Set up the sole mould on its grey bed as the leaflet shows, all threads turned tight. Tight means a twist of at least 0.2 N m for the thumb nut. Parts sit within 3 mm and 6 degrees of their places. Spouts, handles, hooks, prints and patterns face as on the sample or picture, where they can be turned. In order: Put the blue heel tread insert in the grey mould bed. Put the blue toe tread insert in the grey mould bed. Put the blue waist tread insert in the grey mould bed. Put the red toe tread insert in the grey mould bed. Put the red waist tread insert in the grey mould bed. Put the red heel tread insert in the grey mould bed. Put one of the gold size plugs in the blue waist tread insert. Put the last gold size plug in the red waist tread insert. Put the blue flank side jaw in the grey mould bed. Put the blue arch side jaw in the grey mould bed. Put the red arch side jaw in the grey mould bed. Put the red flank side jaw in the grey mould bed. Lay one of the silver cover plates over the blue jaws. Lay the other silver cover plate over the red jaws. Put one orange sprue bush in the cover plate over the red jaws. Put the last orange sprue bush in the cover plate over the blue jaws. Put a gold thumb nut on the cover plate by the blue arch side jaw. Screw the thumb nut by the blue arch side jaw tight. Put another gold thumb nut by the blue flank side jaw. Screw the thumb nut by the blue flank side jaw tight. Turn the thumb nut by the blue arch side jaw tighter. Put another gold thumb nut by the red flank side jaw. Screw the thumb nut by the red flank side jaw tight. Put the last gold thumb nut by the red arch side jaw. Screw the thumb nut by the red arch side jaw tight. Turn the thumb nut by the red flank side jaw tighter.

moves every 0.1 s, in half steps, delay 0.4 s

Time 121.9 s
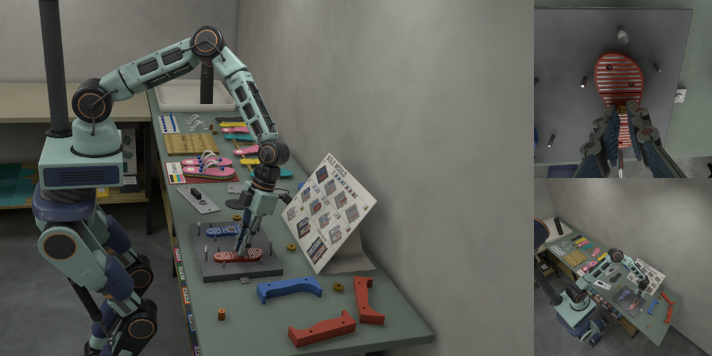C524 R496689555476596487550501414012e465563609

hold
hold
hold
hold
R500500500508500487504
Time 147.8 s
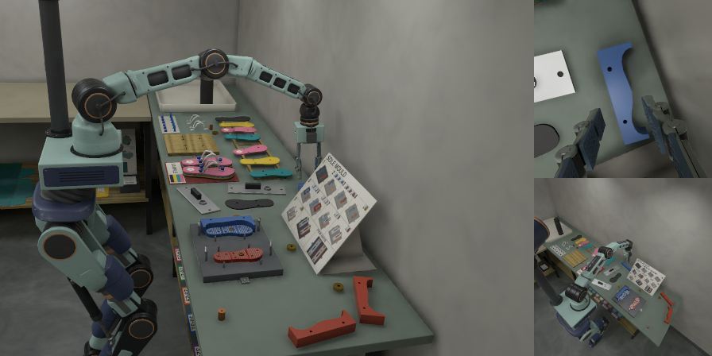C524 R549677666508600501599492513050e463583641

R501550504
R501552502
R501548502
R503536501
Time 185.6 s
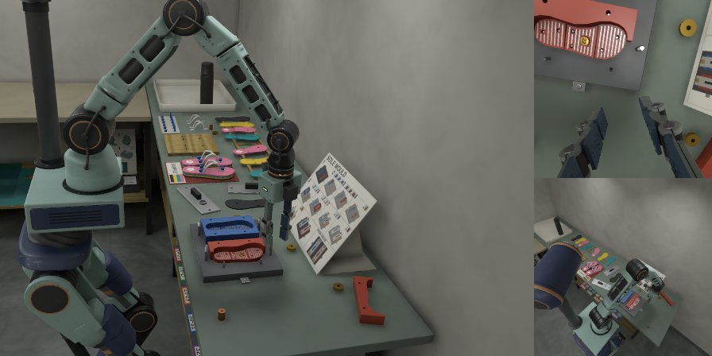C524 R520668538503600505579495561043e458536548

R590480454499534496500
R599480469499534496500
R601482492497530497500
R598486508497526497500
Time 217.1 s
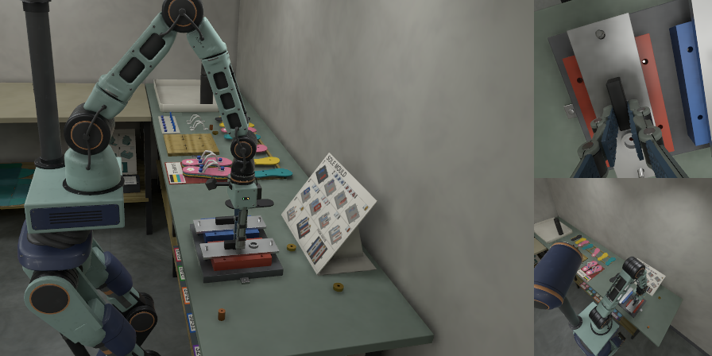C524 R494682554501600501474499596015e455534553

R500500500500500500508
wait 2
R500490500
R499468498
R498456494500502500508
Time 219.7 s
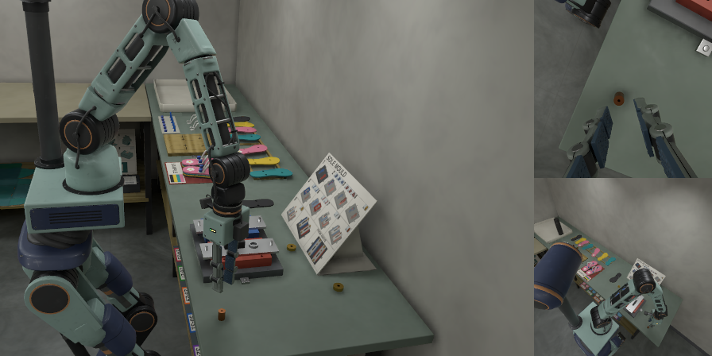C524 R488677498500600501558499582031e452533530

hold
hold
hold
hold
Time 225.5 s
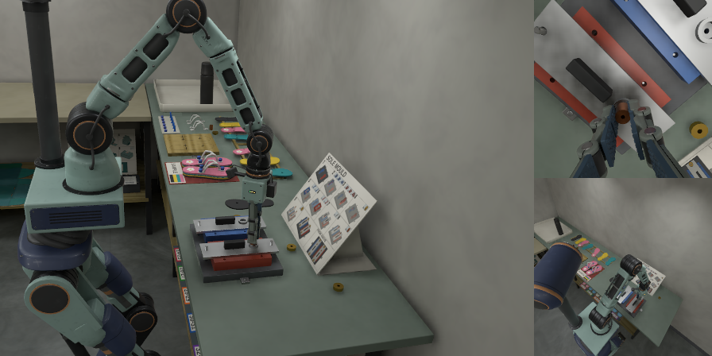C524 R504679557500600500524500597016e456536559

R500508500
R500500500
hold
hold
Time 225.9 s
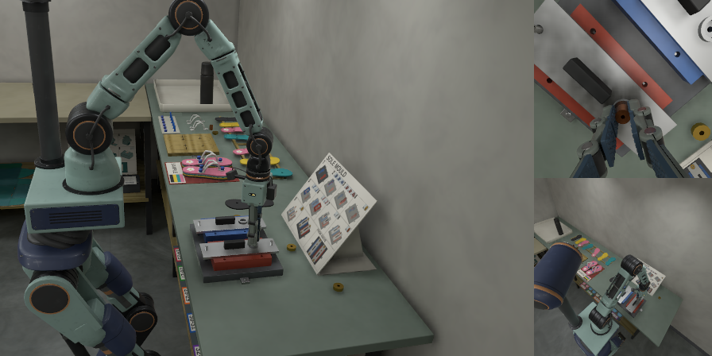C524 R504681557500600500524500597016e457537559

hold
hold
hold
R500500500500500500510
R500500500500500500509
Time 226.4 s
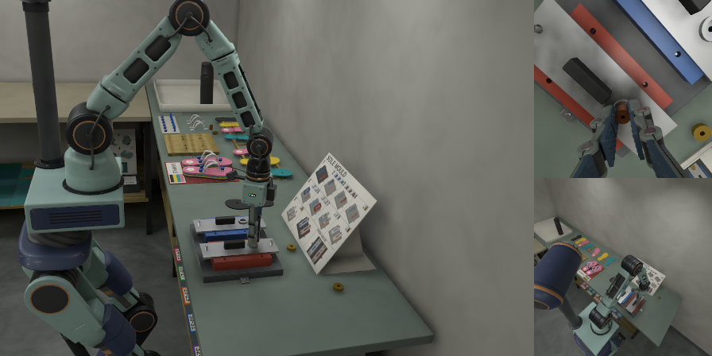C524 R504681557500600500524500597016e457537559

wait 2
R500498500
R499482503
R499462504500500500506
R497458516500498500500
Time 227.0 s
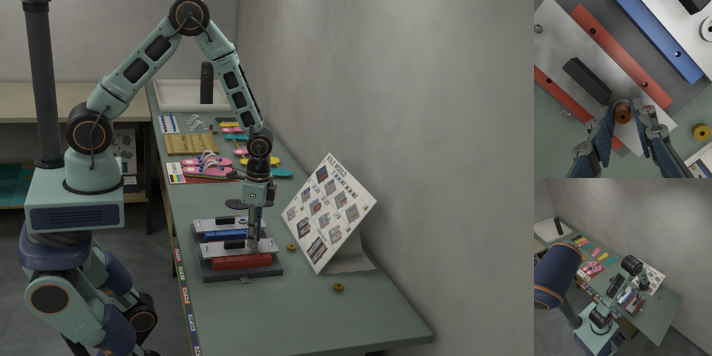C524 R504682557500600500524500597025e457537559

R496468531498496501500
R493484553498494501500
R492496568500492500500
R491502584500490500500
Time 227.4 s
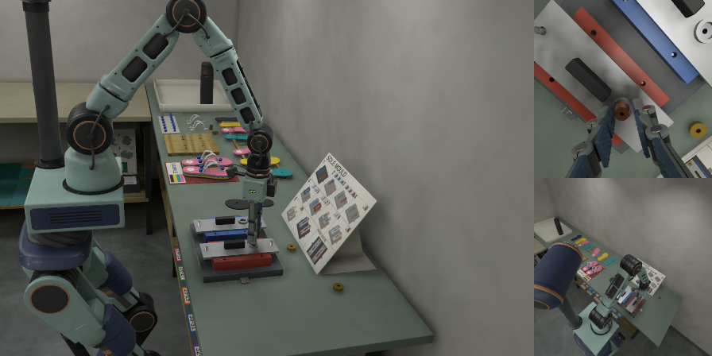C524 R504678558500600500524500597026e455535559

R489502595500490500500
R486502600500490500500
R486502598502490499500
R488502600502488499500
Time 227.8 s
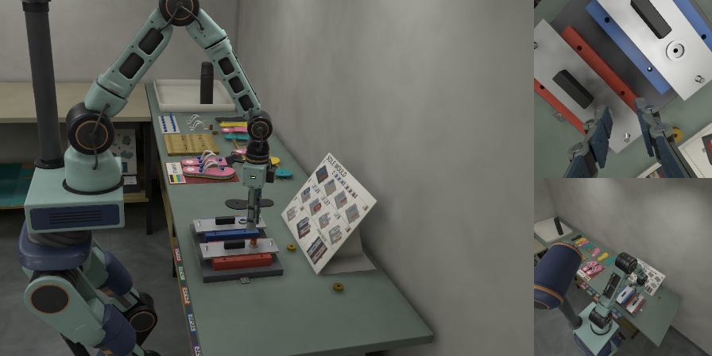C524 R502673568500600500520500598031e450533564

R488504600500488500500
R488508598500490500500
R488508598502490499500
R489508584502490499500
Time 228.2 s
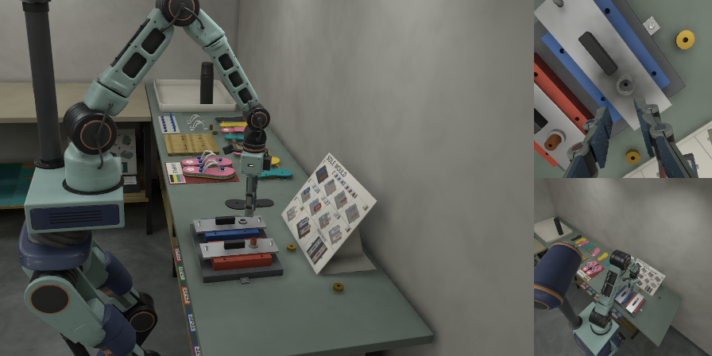C524 R500674589500600500512500599031e448534574

R492508573502492499500
R493508560502494499500
R494506544500494500500
R496502525
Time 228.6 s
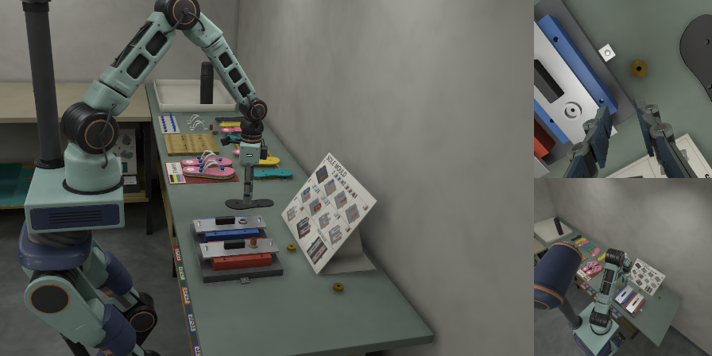C524 R497675611500600499504501600031e446539584

R499500509
hold
hold
hold
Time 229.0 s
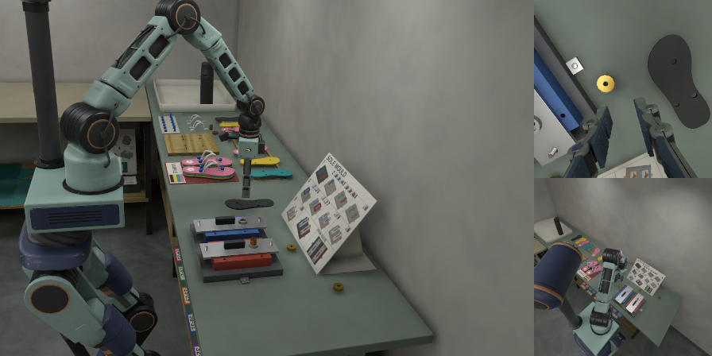C524 R495676624500600499499501600031e446542591

B500501500
B500503500
B500506500
B500508500
B500510500
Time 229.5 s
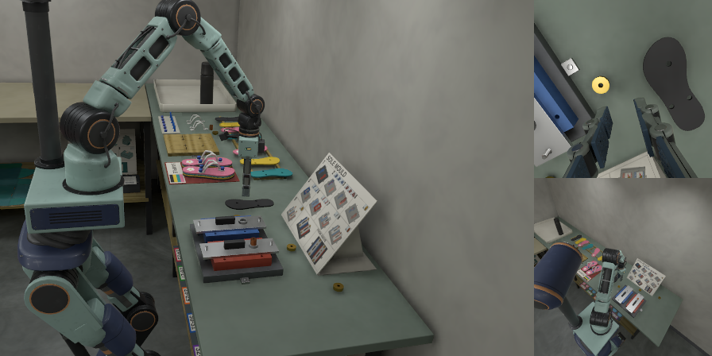C524 R495676625500600499498501600031e445543591

B500512500
B500515500
B500517500
B500519500
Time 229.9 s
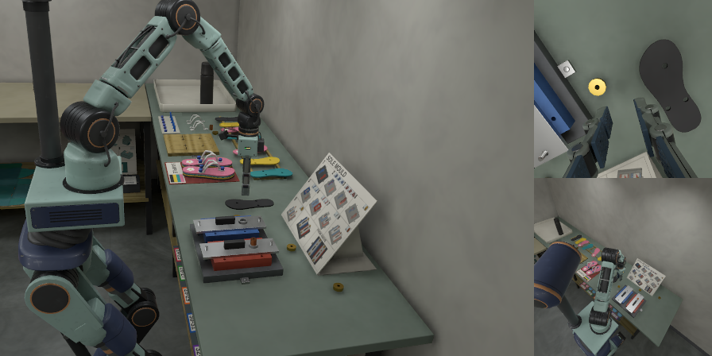C524 R495676627500600500498500600031e445543593

B500521500
B500523500
B500524500
B500527499
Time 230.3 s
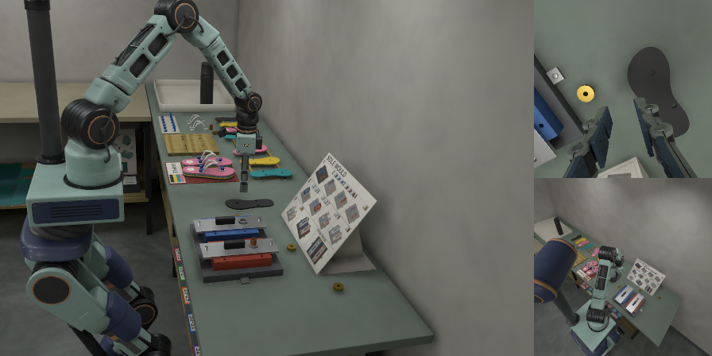C524 R493676633500600500498500600031e443543599

B499529499
B499530500
B500531500
B500532500
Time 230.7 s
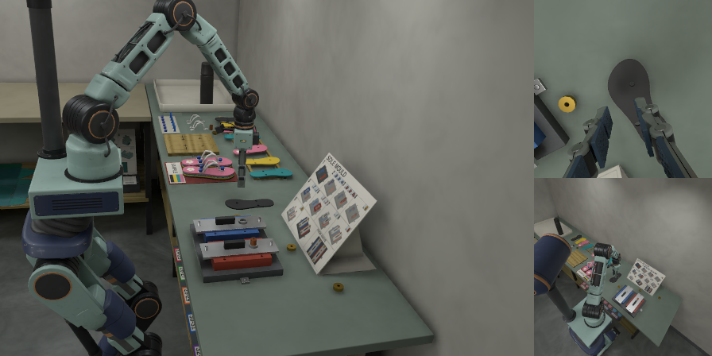C524 R490676643500600500498500600031e441543609

B500534500
B500536500
B500537500
B500537500
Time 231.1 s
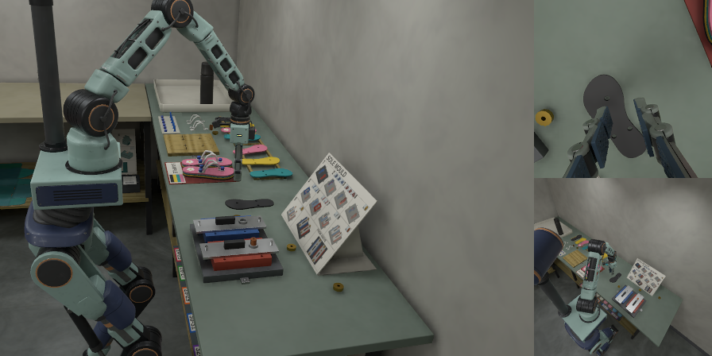C524 R487676655500600500498500600031e437543622

B500538499
B500538499
B499540500
B499540500
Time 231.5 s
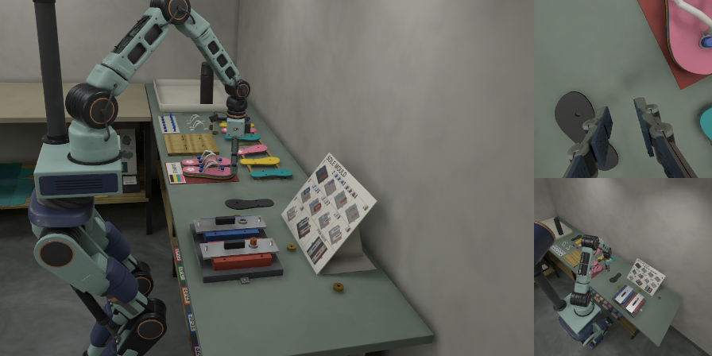C524 R483676670500600500498500600031e433543636

B500540500
B500540500
B500541500
B500541500
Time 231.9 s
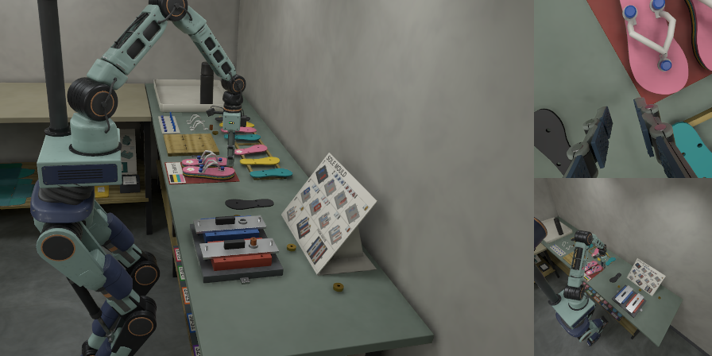C524 R478676686500600500498500600031e428543653

B500540499
B500538499
B500539500
B499538500
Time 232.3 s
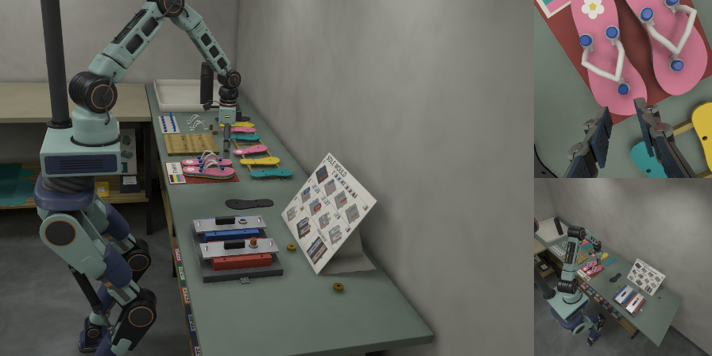C524 R473676703500600500498500600031e423543669

B499537500
B500535500
B500535500
B500534500
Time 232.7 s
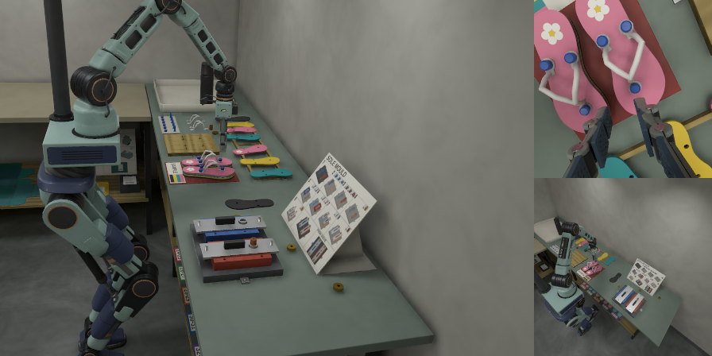C524 R469676720500600499498501600031e419543686

B500533500
B500531499
B500529499
B500528500
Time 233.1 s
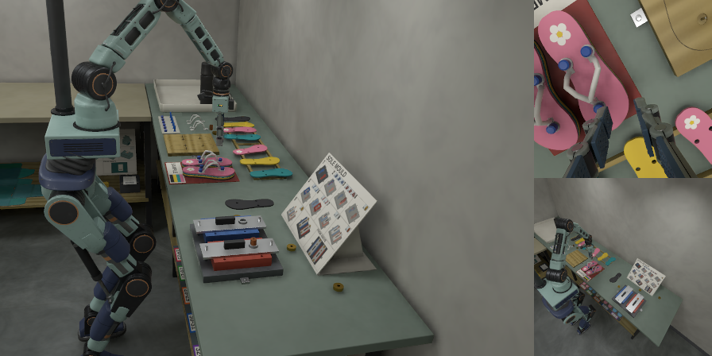C524 R465676735500600499499501600031e415543701

B500526500
B500524500
B500522500
B499521500
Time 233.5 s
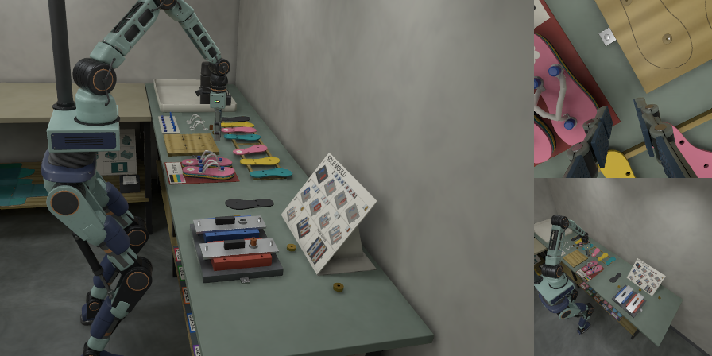C524 R461676748500600499499501600031e411543714

B499518500
B500516500
B500513500
B500512500
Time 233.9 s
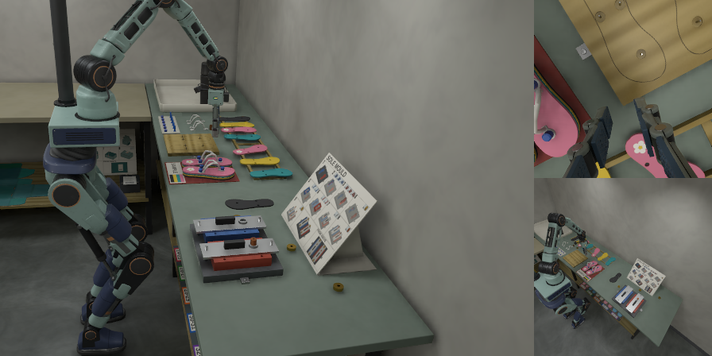C524 R458676758500600499499501600031e408543725

B500509500
B500507500
B500504500
B500502500
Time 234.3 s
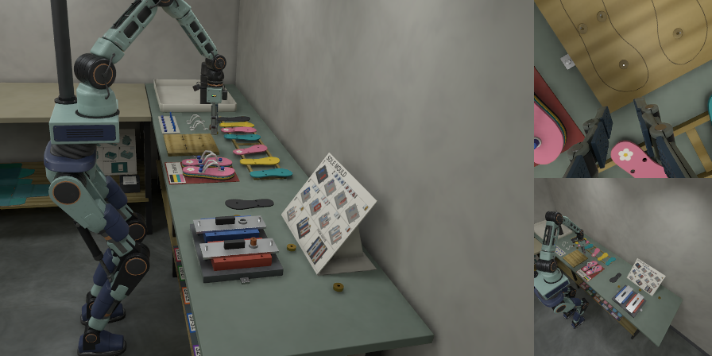C524 R456676765500600499499501600031e406543732

hold
hold
R497500522
R495500546
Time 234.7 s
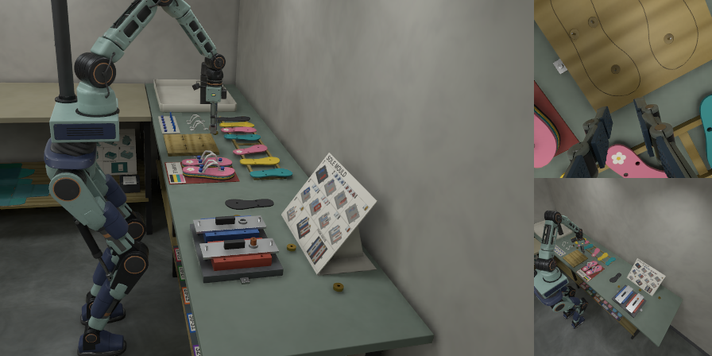C524 R455676768500600499499501600031e405543735

R492502568
R491502577
R488502593
R488502600
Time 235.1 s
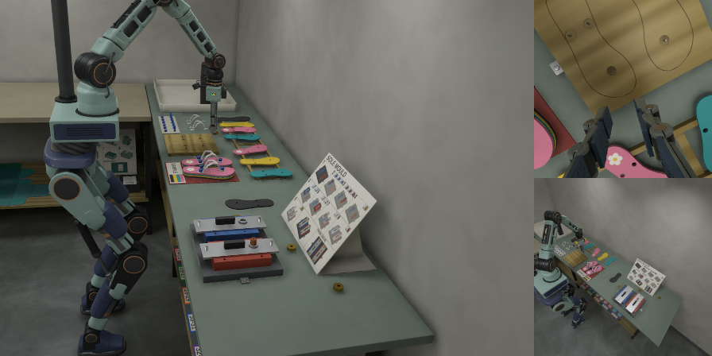C524 R455676771500600500499500600031e405543735

R487502602
R488502604
R488502606
R488502604
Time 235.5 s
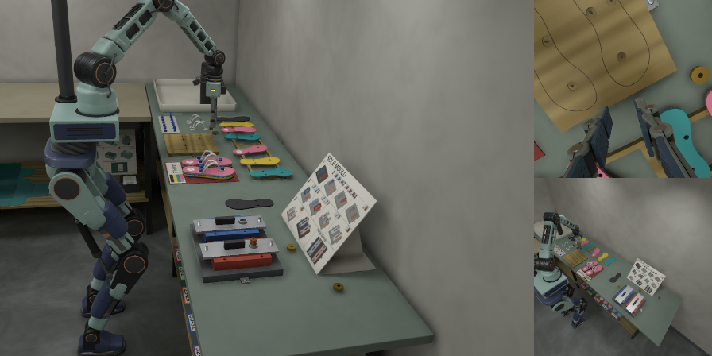C524 R453677790500600499499501600031e403549744

R486502600
R489502595
R491504584504498499500
R492510567
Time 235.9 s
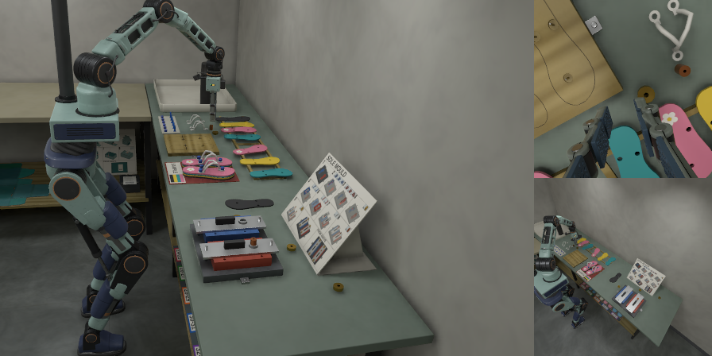C524 R450677812500600499499501600031e402560754

R494526544
R498540524
R501540508
R501532504
